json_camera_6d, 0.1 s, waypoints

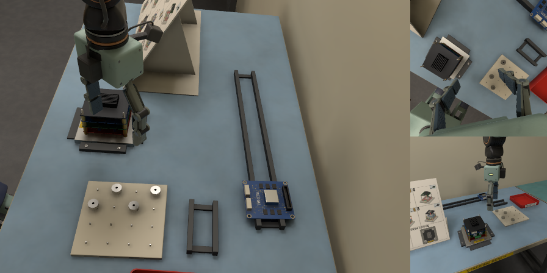R -165 -29 742, -8 68 73, 77 51 -38, 106. Base. Camera 675, 9 -68 -73
{"arm": {"position": [-0.165, -0.029, 0.742], "rotation": [0.629, -0.532, 0.567, 0.773, 0.507, -0.381], "gripper": 0.106}, "base": [0.000, 0.000, 0.000]}

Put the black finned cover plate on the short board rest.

{"arm": {"position": [-0.191, -0.081, 0.788], "rotation": [0.930, -0.204, 0.305, 0.356, 0.706, -0.612], "gripper": 0.106}, "base": [0.000, 0.000, 0.000]}
